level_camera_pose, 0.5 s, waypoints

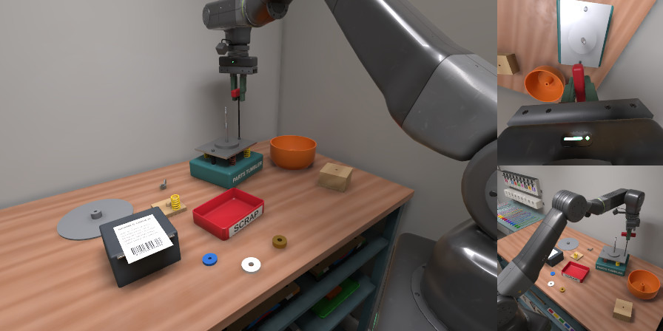R -31 157 867, 0 100 0, -92 0 40, 16. Base. Camera 402, 0 42 91, 100 0 0
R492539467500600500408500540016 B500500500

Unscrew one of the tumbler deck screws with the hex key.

R492538467500600500404500471000
